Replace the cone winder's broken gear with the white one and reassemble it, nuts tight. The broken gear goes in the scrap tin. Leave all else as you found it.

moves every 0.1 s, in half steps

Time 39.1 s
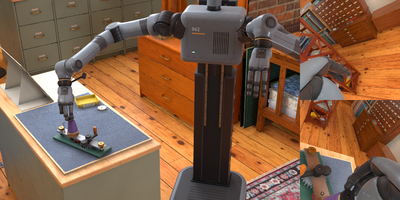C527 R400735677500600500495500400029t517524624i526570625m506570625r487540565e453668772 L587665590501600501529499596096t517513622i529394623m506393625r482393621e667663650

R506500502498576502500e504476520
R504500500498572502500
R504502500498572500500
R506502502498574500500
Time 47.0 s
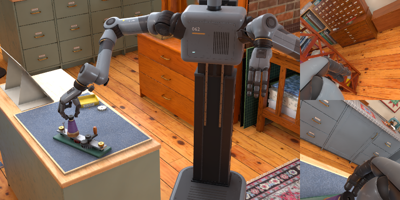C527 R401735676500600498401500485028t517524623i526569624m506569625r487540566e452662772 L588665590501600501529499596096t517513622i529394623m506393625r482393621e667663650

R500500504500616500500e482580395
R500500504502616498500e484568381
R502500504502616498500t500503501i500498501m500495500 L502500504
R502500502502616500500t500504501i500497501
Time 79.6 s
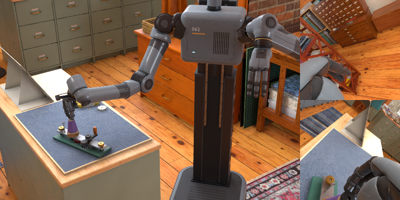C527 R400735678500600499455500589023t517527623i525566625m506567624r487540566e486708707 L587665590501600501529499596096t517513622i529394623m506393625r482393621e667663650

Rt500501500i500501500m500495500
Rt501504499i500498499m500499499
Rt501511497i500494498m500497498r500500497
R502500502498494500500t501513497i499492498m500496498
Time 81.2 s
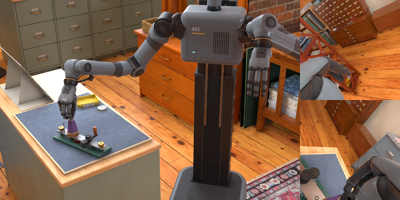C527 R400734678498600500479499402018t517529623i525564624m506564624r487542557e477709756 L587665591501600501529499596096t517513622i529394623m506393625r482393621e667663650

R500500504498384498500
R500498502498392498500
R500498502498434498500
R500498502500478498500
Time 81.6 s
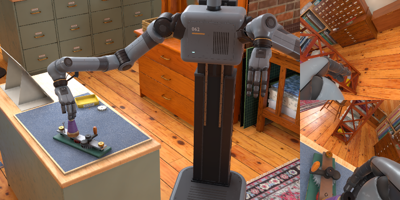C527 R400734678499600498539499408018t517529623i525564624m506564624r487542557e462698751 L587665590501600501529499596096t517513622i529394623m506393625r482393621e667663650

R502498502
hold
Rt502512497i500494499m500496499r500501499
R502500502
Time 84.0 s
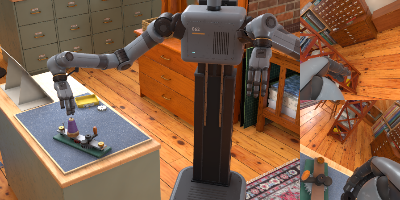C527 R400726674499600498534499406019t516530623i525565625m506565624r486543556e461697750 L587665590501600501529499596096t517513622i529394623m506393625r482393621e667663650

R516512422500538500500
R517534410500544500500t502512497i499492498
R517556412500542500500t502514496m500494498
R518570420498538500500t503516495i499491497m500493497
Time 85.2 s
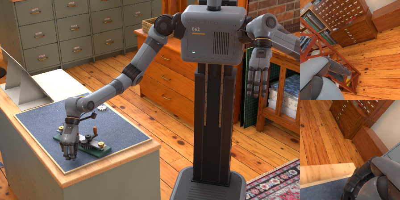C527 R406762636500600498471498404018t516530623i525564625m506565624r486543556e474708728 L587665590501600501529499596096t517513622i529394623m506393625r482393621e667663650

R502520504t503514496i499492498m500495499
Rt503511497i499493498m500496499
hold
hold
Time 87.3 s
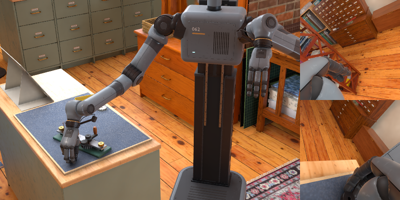C527 R405766637500600498471498404019t516529623i525565625m506565624r486543556e474708727 L587665590501600501529499596096t517513622i529394623m506393625r482393621e667663650

Rt500501500i500499500m500499500
Rt500499500i500501500m500501500
Rt500498500i500502500m500502500
Rt500498500i500502500m500503500
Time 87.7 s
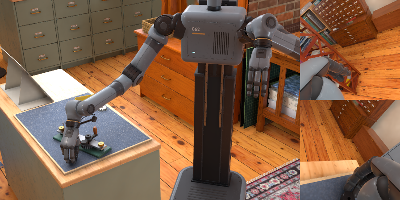C527 R406766637500600498471498404023t516527623i525567625m506567625r486543556e474708727 L587665590501600501529499596096t517513622i529394623m506393625r482393621e667663650

Rt500498500i500503500m500503500
Rt500496500i500505500m500505500r500499503
Rt501496500r500498506
Rr500497506
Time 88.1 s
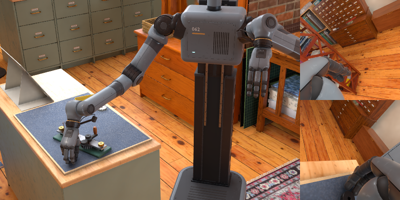C527 R405766637500600498471498404031t516523623i526571625m506571625r487541560e474708727 L587665590501600501529499596096t517513622i529394623m506393625r482393621e667663650

Rr500498506
Rt500499500r500499505
hold
hold
hold
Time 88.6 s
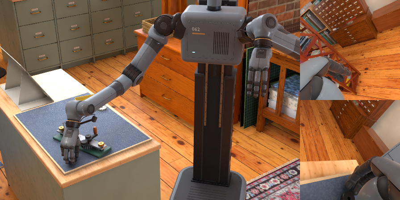C527 R405766637500600498471498404033t517522623i526572625m506572625r487540566e474708727 L587665590501600501529499596096t517513622i529394623m506393625r482393621e667663650

R502502504
hold
R502504502
hold
R502498504 L502502504
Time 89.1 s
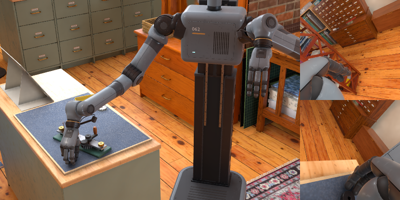C527 R405766637500600498471498404034t517522623i526572625m506572625r487540566e474708727 L588665591501600501529499596096t517513622i529394623m506393625r482393621e667663650

hold
hold
R504500502
hold
hold
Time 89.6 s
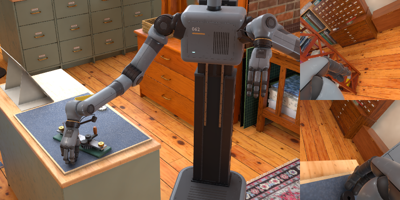C527 R405766637500600498471498404033t517522623i526572625m506572625r487540566e474708727 L587665591501600501529499596096t517513622i529394623m506393625r482393621e667663650

R504482502
R502462504
R502442504
R502428506t500497500i500503500m500503500
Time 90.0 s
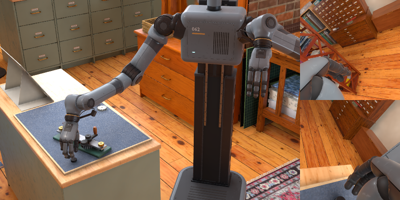C527 R406757637500600498472498404034t517522623i526572625m506572625r487540566e473708729 L587665591501600501529499596096t517513622i529394623m506393625r482393621e667663650

R499420514t500492500i501508500m500508500
R498420526500496500500t500491500i501509500m500509500
R494426553500492498500
R490430577500488498500
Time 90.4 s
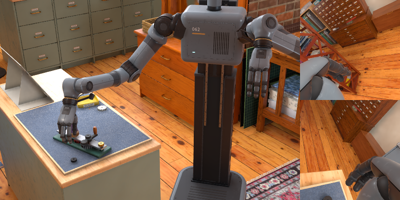C527 R405739645499600498476498403051t517513623i527581625m506581625r487540566e470706735 L587665590501600501529499596096t517513622i529394623m506393625r482393621e667663650

R489434589502486498500
R489438593502486498500
R488450597500484500500
R488466599500484500500
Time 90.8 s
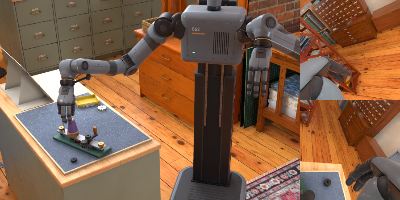C527 R402726665498600498487498401052t517513623i527581625m506581625r487540566e468704749 L587665591501600501529499596096t517513622i529394623m506393625r482393621e667663650

R489488589500486498500
R490506573500488498500
R494522547e498498496
R500528520502498498500e499502482
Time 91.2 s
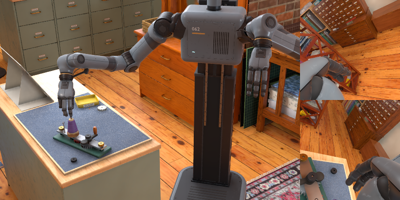C527 R400728678499600498494498400052t517513623i527581625m506581625r487540566e469703757 L587665591501600501529499596096t517513622i529394623m506393625r482393621e667663650

R502520506
R502508502
hold
hold
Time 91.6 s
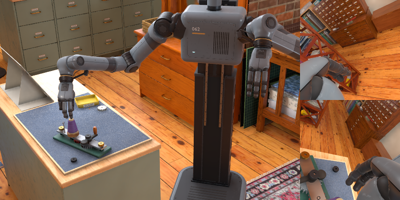C527 R400730678499600499494499400052t517513623i527581625m506581625r487540566e470703757 L587665591501600501529499596096t517513622i529394623m506393625r482393621e667663650

R502516502
R502530502
R504538502
R504540502
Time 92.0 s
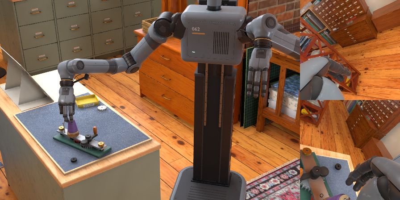C527 R400736678500600499494499400052t517513623i527581625m506581625r487540566e471704757 L587665591501600501529499596096t517513622i529394623m506393625r482393621e667663650

R502536502
R502530504
R502518502
hold
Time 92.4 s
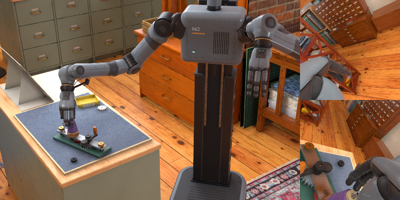C527 R400741678500600499494499400052t517513623i527581625m506581625r487540566e472705756 L587665591501600501529499596096t517513622i529394623m506393625r482393621e667663650

hold
Rt500504500i500497500m500497500
Rt500506500i500495500m500495500
Rm500495500
Rt500504500i500495500m500495500
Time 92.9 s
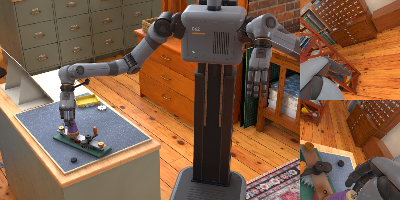C527 R400741678499600499494499400043t517517623i526577625m506577625r487540566e472705756 L587665591501600501529499596096t517513622i529394623m506393625r482393621e667663650

Rt500504500i499495500m500495500
Ri500495500m500495500
Rt500504500i499495500m500495500
Rt500504500i499495500m500495500
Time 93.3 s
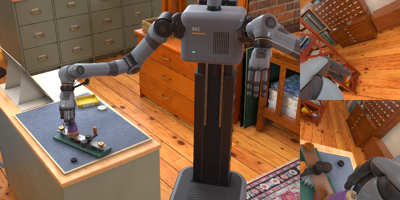C527 R400741678499600499494499400032t517522624i526571625m506571625r487540566e472705756 L587665591501600501529499596096t517513622i529394623m506393625r482393621e667663650

Rt500504500i499494500m500495500
Rt500504500i499494500m500495500
Rt500504500i500497500m500499500
Rt500502499i500498499m500498499
Rt501507498i500496498m500496498r500500499
Rt501512497i499493498m500494497r500500497
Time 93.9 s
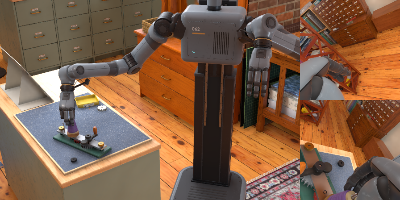C527 R400741678499600499494499400027t517524624i525567625m506568625r487540566e472705756 L587665591501600501529499596096t517513622i529394623m506393625r482393621e667663650

Rt501513497
Rm500494498r500500497
Rr500500497
hold
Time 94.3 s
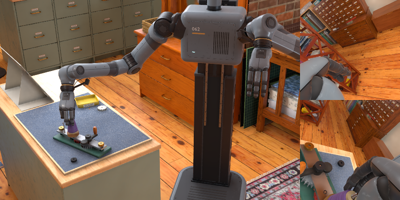C527 R400741678499600499494499400025t517526623i525566625m506567624r487540562e472705756 L587665591501600501529499596096t517513622i529394623m506393625r482393621e667663650

Rr500500497
R502498504
R502482504r500501497
R502464504
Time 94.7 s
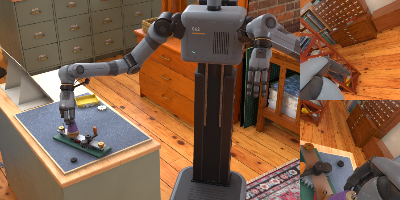C527 R400740678500600499494499400025t517526623i525567625m506567624r487540559e472705756 L587665590501600501529499596096t517513622i529394623m506393625r482393621e667663650

R502450504
R502442504i499493498m500493498r500501499
R502440502
R502438502
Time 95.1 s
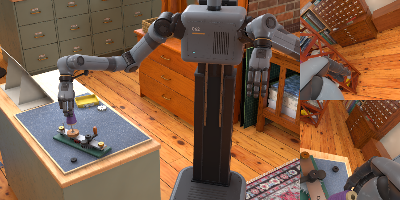C527 R400728678499600499494499400024t517526623i525566625m506567624r487542557e469703757 L587665590501600501529499596096t517513622i529394623m506393625r482393621e667663650

R504440504498498500500r500501499
R510444503
R530458500500492500500
R554478500500484500500
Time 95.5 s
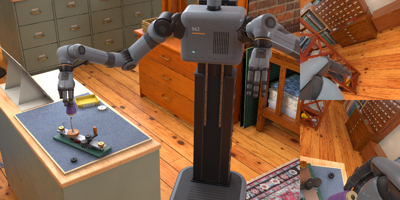C527 R402717678499600498495498400024t517526623i525566625m506567624r486543557e467701758 L587665591501600501529499596096t517513622i529394623m506393625r482393621e667663650

R578506500500476498500
R594526499500470498500
R602538498500468500500
R604544500500468500500
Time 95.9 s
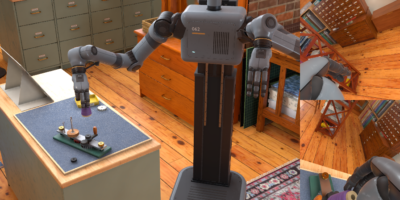C527 R422720677499600499518499402024t517526623i525566625m506567624r486543557e474705763 L587665591501600501529499596096t517513622i529394623m506393625r482393621e667663650

R604548500500468498500e530522504
R602552500500468498500
R600558498500468498500
R594562499500470498500
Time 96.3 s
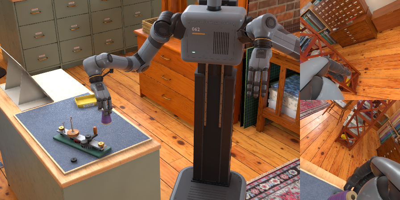C527 R441730676499600499538500407024t517526623i525566625m506567624r486543557e484709769 L587665591501600501529499596096t517513622i529394623m506393625r482393621e667663650

R590566499500472498500
R582566499500474500500
R564564501500480500500
R544560502500486498500
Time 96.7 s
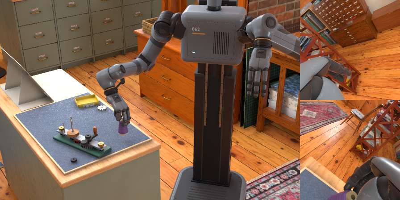C527 R461746675499600500557500418024t517526623i525566625m506567624r486543557e490710773 L587665591501600501529499596096t517513622i529394623m506393625r482393621e667663650

R524550502e504512478
R510538501498498500500e502512476
R502520502
hold
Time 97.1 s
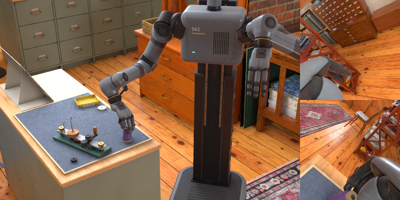C527 R464755675499600499560500420024t517526623i525566625m506567624r486543557e493711773 L587665591501600501529499596096t517513622i529394623m506393625r482393621e667663650

R502500502500500500500
hold
hold
R500504504
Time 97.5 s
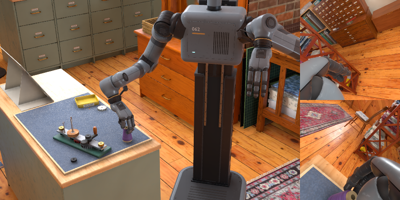C527 R464755675499600499560500420024t517526623i525566625m506567624r486543557e493711773 L587665591501600501529499596096t517513622i529394623m506393625r482393621e667663650

R500506504
R502506502
R502506502
R502506502
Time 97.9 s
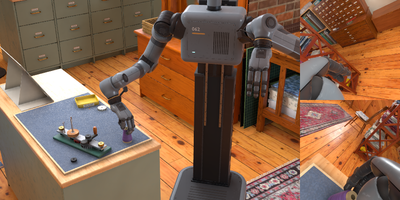C527 R464756675499600499560500420024t517526623i525566625m506567624r486543557e493711773 L587665591501600501529499596096t517513622i529394623m506393625r482393621e667663650

R502506502
hold
R502500502 L502502504
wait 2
R500500504
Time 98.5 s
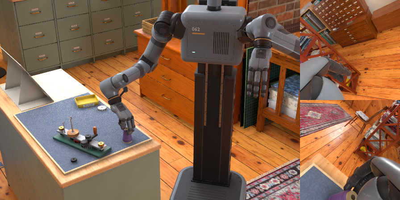C527 R464756675499600499560500420024t517525623i525566624m506567624r486543557e493711772 L587665591501600501529499596096t517513622i529394623m506393625r482393621e667663650

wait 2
R502502502t501508499i500496499m500496499
Rt500502500i500499500m500499500
Rt500499500i500501500m500501500
Rt500499500i500502500m500502500
Rt500498500i500502500m500502500
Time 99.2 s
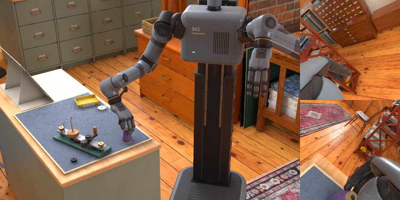C527 R464756675499600499560500420028t517523623i525568625m506569625r486543557e493711773 L587665591501600501529499596096t517513622i529394623m506393625r482393621e667663650

Rt500498500i500503500m500503500
Rt500493500i501507500m500507500r500499502
Rt500489500i501512500m500511500r500499505
Rt500491500r500499505
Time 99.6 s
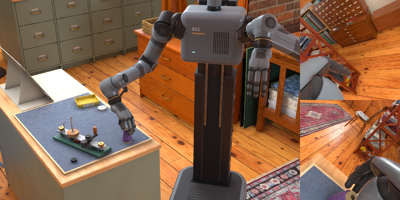C527 R464756675499600499560500420045t517516624i526577625m506577625r487542560e493711773 L587665591501600501529499596096t517513622i529394623m506393625r482393621e667663650

Rm500506500r500499505
Rr500499505
Rr500499505
hold
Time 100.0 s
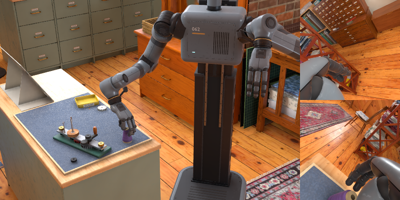C527 R464756675499600499560500420052t516512623i527581625m506581625r487540566e493711773 L587665591501600501529499596096t517513622i529394623m506393625r482393621e667663650

hold
hold
hold
R502482504
R500462502500502500500t500503500i500497500m500497500
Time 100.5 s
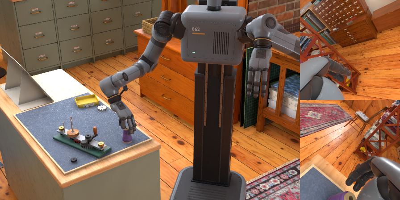C527 R464753676499600499560500420052t516512623i527581625m506581625r487540567e493711773 L587665591501600501529499596096t517513622i529394623m506393625r482393621e667663650

R496448500500514500500t500505500i500495500m500495500
R488442499500528500500t500505500m500495500
R482456497500546500500t500505500i500495500m500495500
R475474494500560500500t500501500i500499500m500499500
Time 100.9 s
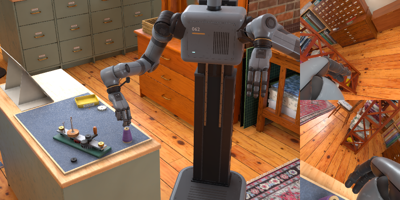C527 R461742675499600500536500407041t516518624i526575625m506575625r487540567e495711774 L587665591501600501529499596096t517513622i529394623m506393625r482393621e667663650

R471488494500566500500t501505499i500497499m500497499r500500499e532524473
R471494494500568500500t500499500i500499500m500499500r500500501
R473496492500568500500t501504500i500497500m500497500r500500499
R471498492500568502500t500500501i500500501m500500501r500500501
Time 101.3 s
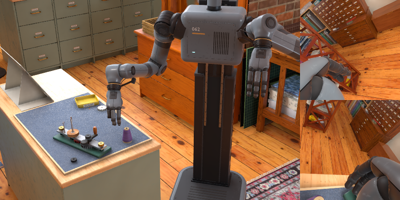C527 R454741673500600500485500401036t517520623i526573625m506573625r487540566e504715771 L587665591501600501529499596096t517513622i529394623m506393625r482393621e667663650

R471498492500568502500e513516463
R473498492500568502500t500499500i500501500m500501500e494510470
R471500494500568502500e485512465
R471500494500568502500e479514458
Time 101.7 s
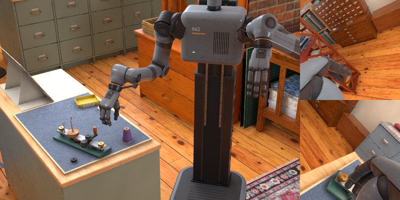C527 R447740671500600500438500422037t517520624i526573625m506574625r487540567e508717768 L587665591501600501529499596096t517513622i529394623m506393625r482393621e667663650

R471500492500568502500e481516443
R471500492500568502500e473514438
R471498492500568500500e476516426
R471500492500568500500e470514420
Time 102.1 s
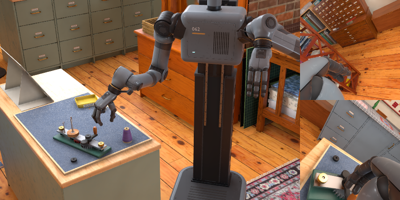C527 R441739669500600499410500457037t517520624i526574625m506574625r487540567e506719759 L587665591501600501529499596096t517513622i529394623m506393625r482393621e667663650

R471500492500568502500e463508419
R469498492500568502500e471506408
R471498492500568500500e472502402
R473500492502568500500e462494405
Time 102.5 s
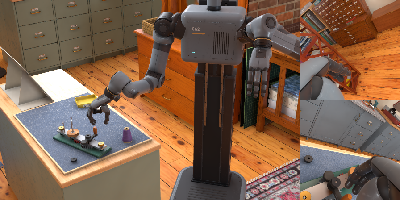C527 R433739667500600499401500515037t517520624i526574625m506574625r487540567e501721744 L587665591501600501529499596096t517513622i529394623m506393625r482393621e667663650

R471500494502568500500e462490405
R471498494500568500500e472486398
R473500492500568500500e477480393
R471500492500568500500
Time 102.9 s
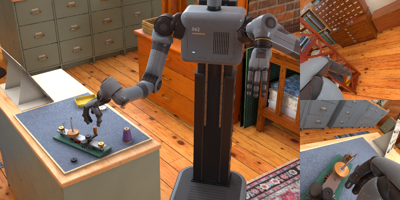C527 R426739666500600499422501563038t517520624i526574625m506574625r487540567e496719727 L587665591501600501529499596096t517513622i529394623m506393625r482393621e667663650

R469502492500568500500e489464387
R471508492500566500500e504454377
R479526494502554500500e504454393
R488542495502542500500
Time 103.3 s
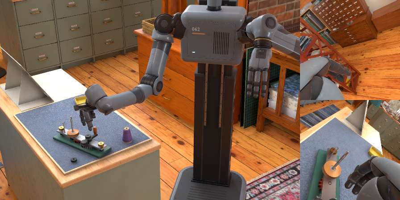C527 R420742664500600499459501591038t517520624i526574625m506574625r487540567e497712706 L587665590501600501529499596096t517513622i529394623m506393625r482393621e667663650

R494544498500524502500
R496536502
R500520504
R502506504
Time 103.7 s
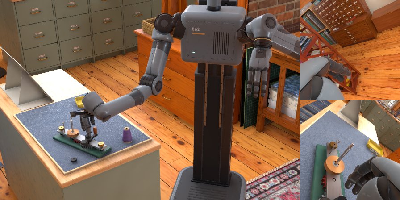C527 R419749664500600499466501594038t517520624i526574625m506574625r487540567e496710703 L587665591501600501529499596096t517513622i529394623m506393625r482393621e667663650

R504502504500500500500
hold
R502502502t500502500i500498500m500498500
R502512502t500508499i500496499m500496499r500500499
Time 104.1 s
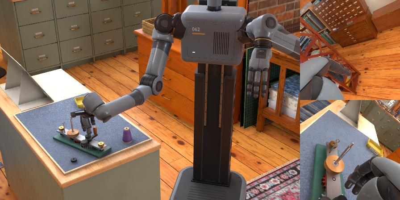C527 R419749664500600499466501594036t517520623i526573625m506573625r487540567e497710703 L587665591501600501529499596096t517513622i529394623m506393625r482393621e667663650

R502522502t500502500i500498500m500498500
R502526502t500509499i500496500m500495499
R502522502t500498500i500501500m500501500
R502514502i500501500
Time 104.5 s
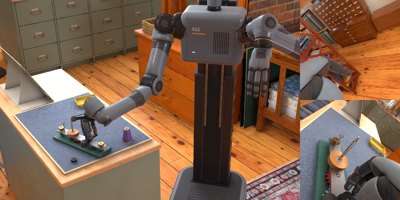C527 R419754663500600499466501594028t517525623i526570624m506570624r487540566e497710703 L587665591501600501529499596096t517513622i529394623m506393625r482393621e667663650

R502504504t500495500
hold
Rt500502500i500498500m500498500
Rt500504500i500496500m500495500
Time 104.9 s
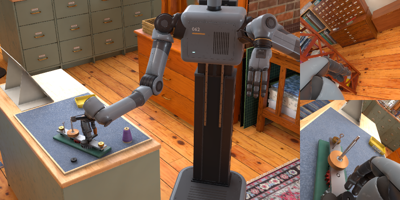C527 R419754663500600499466501594033t517522623i526571624m506572624r487540566e497711703 L587665591501600501529499596096t517513622i529394623m506393625r482393621e667663650

hold
Rt500503500i500496500m500495500
Rt500503500i500496500m500495500
Ri500496500m500495500
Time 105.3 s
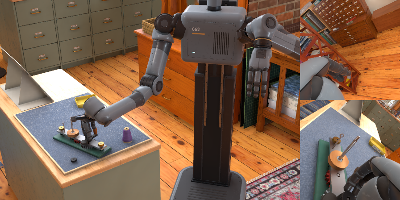C527 R419754663500600499466501594022t517526623i525566625m506565624r487540566e497711703 L587665591501600501529499596096t517513622i529394623m506393625r482393621e667663650

Rt500498500i500496500m500495500
Rt500506499i500497499m500497499
Rt502524492i499489496m500490495r500500498
Rt505539483i499482493m500483491r500500497
